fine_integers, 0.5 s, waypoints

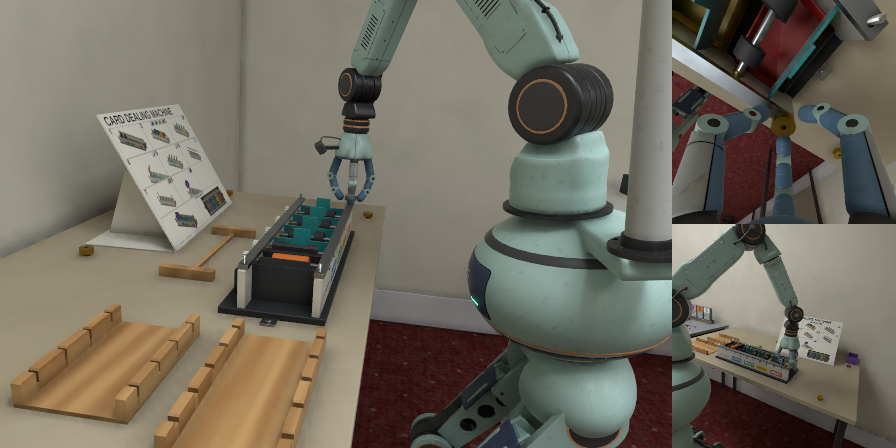R 311 -310 100, 0 0 -100, 13 -99 0, 36, tips 0 -26 147, 22 13 146, -23 13 147. Base. Camera 222 853 368, 10 -96 -28, -99 -12 7
31135,-30975,10007,31318,1983,48,3596,0,-2599,14684,2215,1294,14606,-2288,1297,14698,0,0,0

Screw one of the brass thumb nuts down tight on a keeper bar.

31123,-30972,10022,25592,18084,0,3540,0,-2554,14639,2175,1262,14598,-2276,1301,14705,2,-19,0
